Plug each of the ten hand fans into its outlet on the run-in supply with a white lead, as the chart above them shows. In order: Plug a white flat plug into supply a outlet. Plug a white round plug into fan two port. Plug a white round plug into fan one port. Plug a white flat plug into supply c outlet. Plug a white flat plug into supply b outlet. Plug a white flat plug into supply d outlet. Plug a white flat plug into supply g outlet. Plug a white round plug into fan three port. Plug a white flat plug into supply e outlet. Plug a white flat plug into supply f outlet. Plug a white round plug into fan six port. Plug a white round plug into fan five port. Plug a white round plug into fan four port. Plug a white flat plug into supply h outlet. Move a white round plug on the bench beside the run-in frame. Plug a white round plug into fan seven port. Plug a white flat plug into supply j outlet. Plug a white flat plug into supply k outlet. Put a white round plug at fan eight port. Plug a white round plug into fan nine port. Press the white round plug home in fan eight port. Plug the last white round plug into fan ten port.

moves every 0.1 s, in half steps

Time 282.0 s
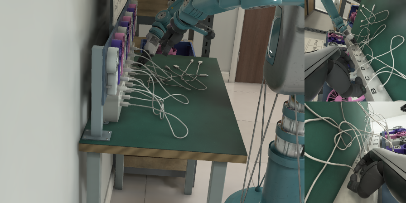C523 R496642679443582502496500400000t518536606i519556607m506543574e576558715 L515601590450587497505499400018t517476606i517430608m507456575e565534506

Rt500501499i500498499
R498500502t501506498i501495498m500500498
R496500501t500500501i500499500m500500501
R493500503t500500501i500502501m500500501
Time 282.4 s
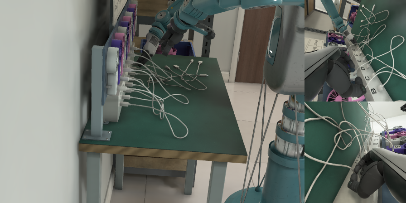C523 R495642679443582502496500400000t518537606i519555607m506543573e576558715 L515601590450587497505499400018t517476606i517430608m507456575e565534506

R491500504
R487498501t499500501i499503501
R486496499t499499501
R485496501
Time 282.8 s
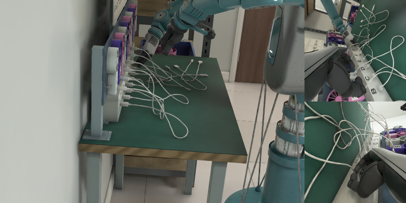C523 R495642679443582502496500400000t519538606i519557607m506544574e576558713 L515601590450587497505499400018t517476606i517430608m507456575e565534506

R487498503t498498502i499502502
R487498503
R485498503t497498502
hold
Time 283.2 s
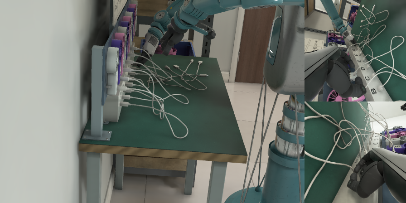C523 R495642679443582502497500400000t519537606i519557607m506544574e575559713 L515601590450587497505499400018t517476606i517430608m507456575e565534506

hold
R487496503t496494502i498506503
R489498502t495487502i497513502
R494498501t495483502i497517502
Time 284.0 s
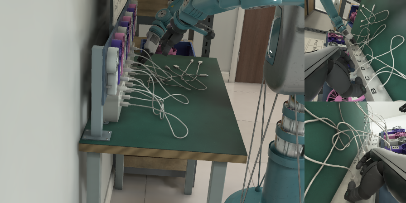C523 R496640679443582502496500400022t515520607i517570608m506544574e576556716 L515601590450587497505499400018t517476606i517430608m507456575e565534506

R535478508t502503499i500498499
R535482528498500498500t502506499i501495500
R527486553499500496500t501510500i500495500
R517490573499500494500
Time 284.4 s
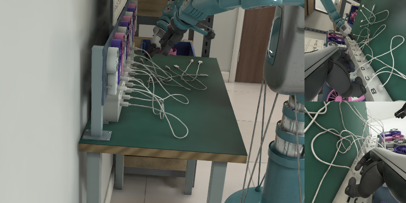C523 R503636687444583502496500400010t517529607i518565608m506544574e581551724 L515601590450587497505499400018t517476606i517430608m507456575e565534506

R511494582499500494500i500495500
R508496586499500494500t500499498i501494497m500500499e522508523
R506496583t500495500i500498500m501500500e520516521
R506496567501500496500t500499500i500499500m500500501e513512513
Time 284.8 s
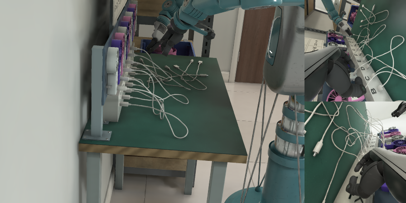C523 R505635704447585502496500400007t517530606i518561607m506543574e585552729 L515601590450587497505499400018t517476606i517430608m507456575e565534506

R503496544501500496500t500502500m500500501
R502500521i500499500
Rt501508496i502491496m500500498
Rt500501500i500499500m500501500
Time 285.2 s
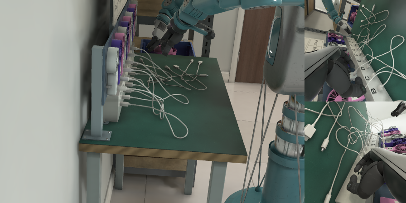C523 R505635708448586502496500400003t517533605i518559607m506543574e586553730 L515601590450587497505499400018t517476606i517430608m507456575e565534506

Rt500503499i500497499m500500499
Rt500497502i499504502m500500501
R502500502 B500500501
R503500505 B500500503
R506500510500502500500t500499501 B500500505
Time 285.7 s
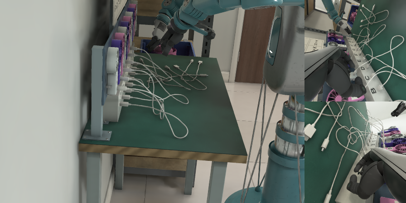C523 R505635708448586502496500400003t518533606i518560608m506543574e586553730 L515601590450587497505499400018t517476606i517430608m507456575e565534505

R509500514500504500500i500501500 B500500507
R512500519500504500500 B500500508
R515500524500504500500 B500501510
R517500526500504500500 B500501512
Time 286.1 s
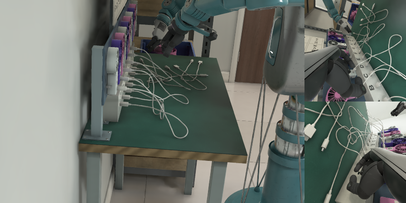C523 R505635709448586502496500400004t518533607i518561608m506543574e586552731 L516601587451587496507499400018t517476606i517430608m507456575e568534503

R520498529500506500500 B501501513
R522500531500506500500 B501501515
R525500536500508500500 B500501517
R527500537500508500500 B500501518
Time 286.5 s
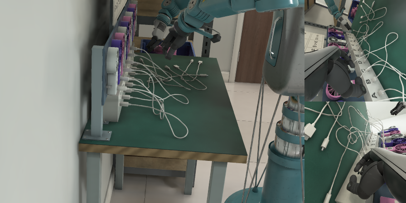C523 R505635708448586502496500400004t518533607i518561608m506543574e585551732 L517601580451587493512499401018t517476606i517430608m507456575e573534499

R528498541500508500500 B500502519
R529500543500508500500 B500502520
R531500544500508500500 B501502521
R533500546500508500500 B501501522
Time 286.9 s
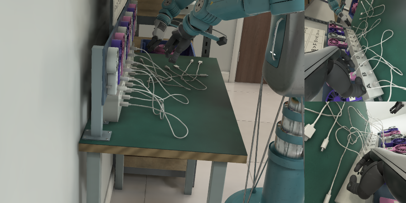C523 R505635708448585502496500400004t518533607i518561608m506543574e584550734 L519601571451587490518499402018t517476606i517430608m507456575e580534494

R532502548500510500500 B500501522
R534500550500510500500 B500502523
R536500551500510500500 B500502523
R534500549500510500500 B501502524
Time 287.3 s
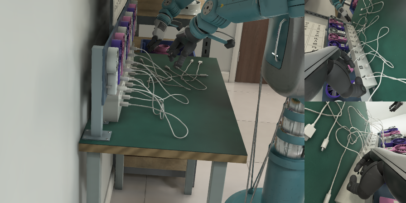C523 R505635708448585502496500400004t518533607i518561608m506543574e584549735 L522601562452587487525499403018t517476606i517430608m507456575e589534489

R534502550500510498500 B501502524
R534500550500510498500 B500502523
R534500549500510500500 B500501523
R534500549500510500500 B500501523
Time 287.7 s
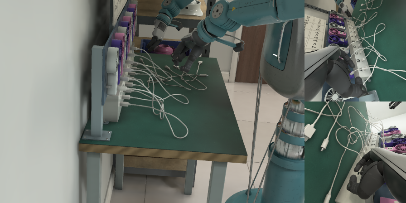C523 R505635708448586502496500400004t518533607i518561608m506543574e583548735 L526601552453587484532499405018t517476606i517430608m507456575e598534485

R530500548500508500500 B500502522
R531500546500508500500 B501502521
R531500544500508500500 B501501520
R527500543500508500500 B500501520
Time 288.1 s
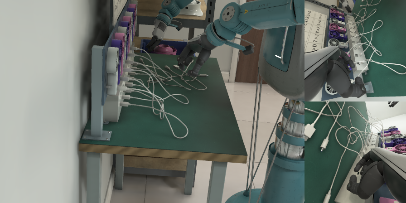C523 R505635708448586502496500400004t518533607i518561608m506543574e582547735 L530601543454587480538499408018t517476606i517430608m507456575e606534481

R526500539500508500500 B500502519
R525500534500508500500 B500502517
R522500531500506500500 B500501515
R520500531500506500500 B500501514
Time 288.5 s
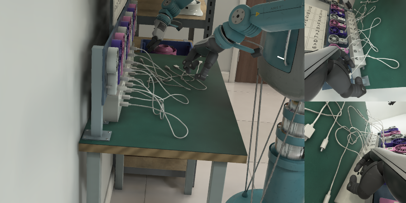C523 R505635708448585502496500400004t518533607i518561608m506543574e582547734 L534601537456587478543499410018t517476606i517430608m507456575e614534478

R518500529500506500500 B501501513
R516500522 B501501511
R512500519500502500500 B500500509
R510502519500504500500 B500500507
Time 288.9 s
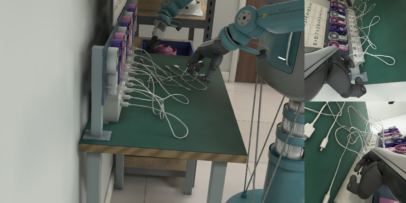C523 R505635708448585502497500400004t518533607i518561608m506543574e582547733 L537602532456587476546499411018t517476606i517430608m507456575e618534477

R510500512 B500500506
R505500505
R502500502 B500500502
hold
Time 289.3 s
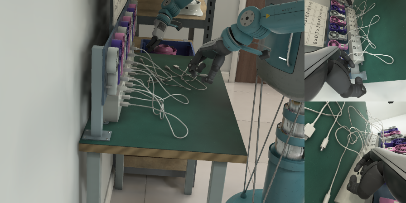C523 R505635708448585502496500400004t518533607i518561608m506543574e582547733 L538601531457587476548499412018t517476606i517430608m507456575e620534477

hold
hold
R493508513500510500500t500499500i500501500
R486516528500520498500t500493501i499507500
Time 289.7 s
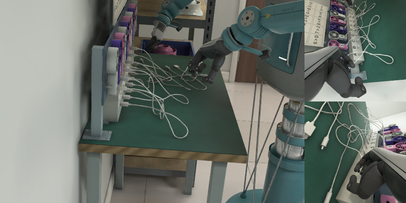C523 R504636710448586504492500400005t518533607i518561608m506543574e581547733 L538601531457587476548499412018t517476606i517430608m507456575e620534477

R481524539500528498500t499491501i498509500
R478528546500532498500i499507500
R475532550500536498500t499497499
R475532550500536498500t500499499
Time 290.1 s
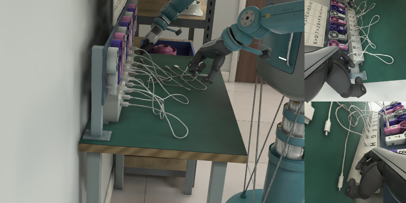C523 R499642720453587516468500405017t517525607i517569608m506543574e578549731 L538601531457587476548499412018t517476606i517430608m507456575e620534477

R481534541498530498500
R485536530498520498500
R491534514498512498500
R497530505498504498500t500503500i500497500
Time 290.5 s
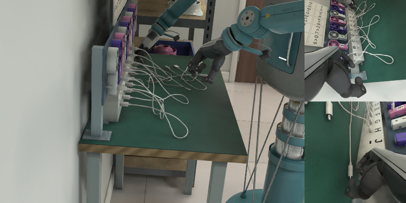C523 R496650726457588521456500410017t517525606i517569608m506543574e573554727 L538601531457587476548499412018t517476606i517430608m507456575e620534477

R506522501499504496500t500503499i500498499
R512514501499506496500t500502500i500498500
R516506500498514498500t500503500i500496500
R518502500498518498500
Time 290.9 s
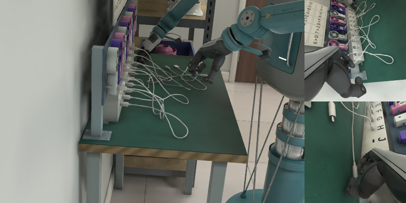C523 R499652726461589523449499414012t517528606i517566607m506543574e573555727 L538601531457587476548499412018t517476606i517430608m507456575e620534477

R519502498499522496500t500503500
R515504499499520496500t500500499
R511504498498512498500t501504498i501495498m500500498
Rt501508497i501492497m500500497
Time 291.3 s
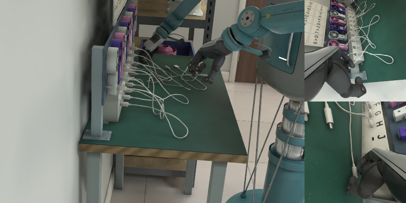C523 R502652726465590526440500420007t518531605i518562606m506543573e577554730 L538601531457587476548499412018t517476606i517430608m507456575e620534477

Rt501509497i502491496m500500497
Rt501507498i501493498m500500497
R498500500t500503500i500497500m500500497
Rt500500501i500499501m500500497
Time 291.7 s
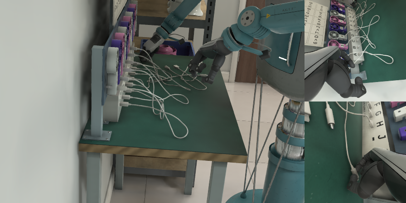C523 R502652726465590526440500420001t518535605i519558606m506543569e577554730 L538601531457587476548499412018t517476606i517430608m507456575e620534477

R500492500t500501499i500499500m500500497
R503484503500502500500t500503498i500498499m500500497
R519484514502504500500t500502499m500500497
R538490525502506500500t500503500i500497500m500500497
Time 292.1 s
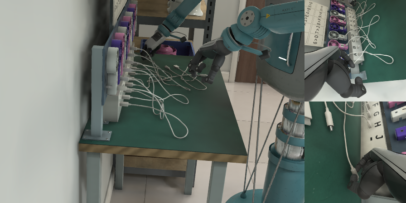C523 R505650728466590527438500421001t518535605i519558606m507544566e579552731 L538601531457587476548499412018t517476606i517430608m507456575e620534477

R550494532500508500500
R556498535498508500500m500501498
R552502532500508500500t501504499i501496499
R543506526500508500500m500501499
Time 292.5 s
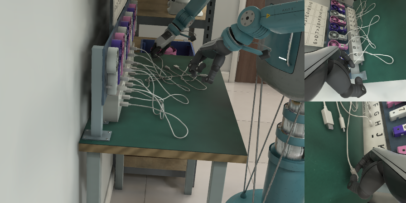C523 R516649734468590529433500425001t518535606i519558607m506544563e587548735 L538601531457587476548499412018t517476606i517430608m507456575e620534477

R525512516
R511516506t500505498
R502512500
hold
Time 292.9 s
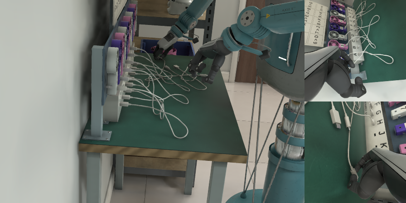C523 R518652736468590529432500426001t518535606i519558608m506545563e588549735 L538601531457587476548499412018t517476606i517430608m507456575e620534477

R500502500
hold
R498500502
R493494503t501505497i501494497
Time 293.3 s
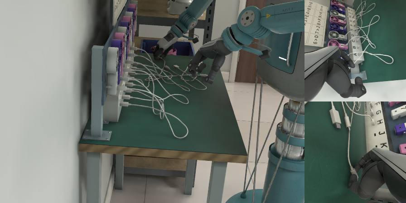C523 R518652736468590530433500426001t518535606i519558608m506545563e587549735 L538601531457587476548499412018t517476606i517430608m507456575e620534477

R487484505500502500500t501504498i501495498
R480474508500504500500
R473468512500504500500i500496498
R467476519500504500500
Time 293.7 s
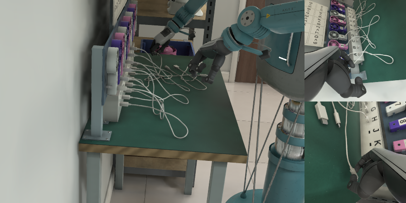C523 R513646738469590530431500428001t518535606i519557608m506545563e588547735 L538601531457587476548499412018t517476606i517430608m507456575e620534477

R464490523
R465504521
R469512520
R483520511
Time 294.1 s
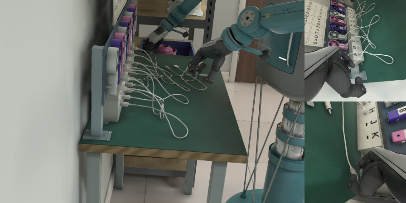C523 R507647742469590530430500428001t518535606i518557608m506545563e583551733 L538601531457587476548499412018t517476606i517430608m507456575e620534477

R495526503
R502524500
R502518498
hold
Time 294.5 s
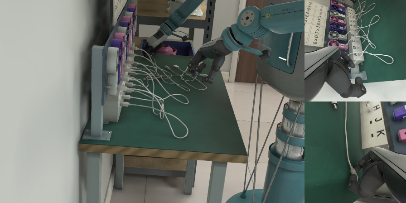C523 R506652742469590530430500428001t518535606i518557607m506545563e581554731 L538601531457587476548499412018t517476606i517430608m507456575e620534477

R500502500
Rt500506497i501495498
Rt500505498i501496498
Rt500504498i501497498
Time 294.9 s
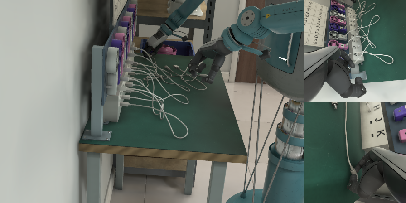C523 R506652742469590530430500428001t518535606i519557608m506545563e580554731 L538601531457587476548499412018t517476606i517430608m507456575e620534477

Rt500501499i500499499
Rt500499500i500501500
Rt500498500
Rt500497500i499502500
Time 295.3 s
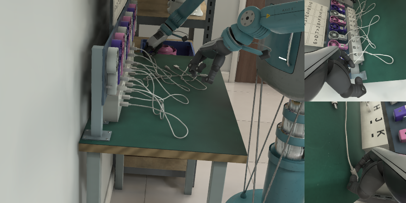C523 R506652742469590530430500428003t518534606i519558607m506545563e580554731 L538601531457587476548499412018t517476606i517430608m507456575e620534477

Rt500497501i499503500
Rt500494501i499507500m500500502
Rt500494501i499509500m500499506
Rt500493501i499506500
